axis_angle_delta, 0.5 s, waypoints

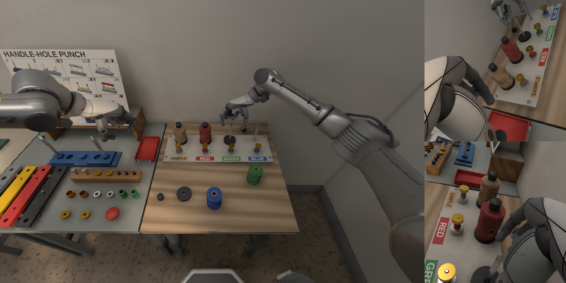R 694 -86 121, -30 11 -95, 35 94 0, 42, tips 12 11 130, 16 91 131, 7 47 80, -11 44 71. L 549 301 222, 0 -1 -100, -70 71 0, 24, tips 15 -23 122, 17 -79 124, 7 -47 80, -11 -43 71. Base. Head 0 48. Camera 135 2 649, 67 0 -75, 0 -100 0

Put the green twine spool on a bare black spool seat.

right position: -9.8 -4.1 1.4; rotation: -0.36 -0.85 -0.39 5.9; gripper: 4.2; thumb: 0.0 0.0 0.0; index: 0.0 0.0 0.0; middle: 0.0 0.0 0.0; ring: 0.0 0.0 0.0
left position: 0.0 -0.1 0.0; rotation: 0.20 -0.58 -0.79 0.1; gripper: 2.4; thumb: 0.0 0.1 0.0; index: 0.0 0.0 0.0; middle: 0.0 0.0 0.0; ring: 0.0 0.0 0.0
base: 0.0 0.0 0.0
